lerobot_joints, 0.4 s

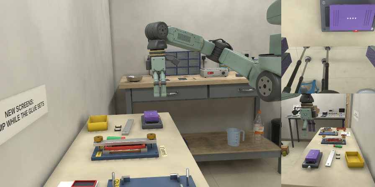R joints 71 107 -70 109 113 -103 37, 641 -93 140, -1 0 -100, 12 -99 0, 120. Torso joints 608. Base. Camera 596 900 314, 12 -98 -17, -99 -11 -4
{"j1.pos": 70.9, "j2.pos": 106.8, "j3.pos": -69.6, "j4.pos": 109.1, "j5.pos": 113.5, "j6.pos": -102.8, "j7.pos": 37.2, "grip.pos": 100, "t1.pos": 608.4, "forward.pos": 0.0, "left.pos": 0.0, "turn_left.pos": 0.0}

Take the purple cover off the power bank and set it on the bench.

{"j1.pos": 72.0, "j2.pos": 104.0, "j3.pos": -74.5, "j4.pos": 103.6, "j5.pos": 107.4, "j6.pos": -101.1, "j7.pos": 27.4, "grip.pos": 100, "t1.pos": 608.4, "forward.pos": -0.1, "left.pos": 0.1, "turn_left.pos": 0.0}
